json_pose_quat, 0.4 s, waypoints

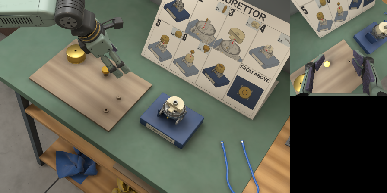R 696 -234 126, 29 -40 -87, -81 -58 0, 80. Base. Camera -55 -486 1014, 59 12 -80, 29 -96 6
{"arm": {"position": [0.696, -0.234, 0.126], "rotation": [0.115, 0.861, -0.442, 0.225], "gripper": 0.080}, "base": [0.000, 0.000, 0.000]}

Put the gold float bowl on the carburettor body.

{"arm": {"position": [0.729, -0.151, 0.106], "rotation": [0.095, 0.900, -0.262, 0.335]}}
